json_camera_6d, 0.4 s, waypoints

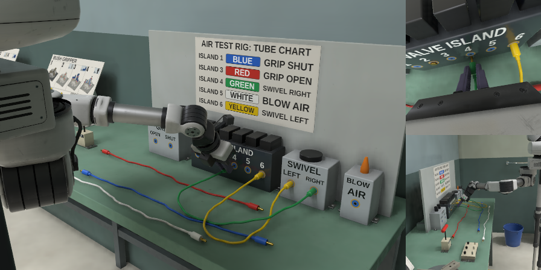R 67 94 1145, 40 58 71, 76 22 -61, 14. Base. Camera 521, -1 -95 -33
{"arm": {"position": [0.067, 0.094, 1.145], "rotation": [0.508, -0.787, 0.350, 0.762, 0.221, -0.608], "gripper": 0.014}, "base": [0.000, 0.000, 0.000]}

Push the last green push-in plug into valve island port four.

{"arm": {"position": [0.073, 0.091, 1.152], "rotation": [0.504, -0.792, 0.345, 0.763, 0.221, -0.607], "gripper": 0.000}, "base": [0.000, 0.000, 0.000]}
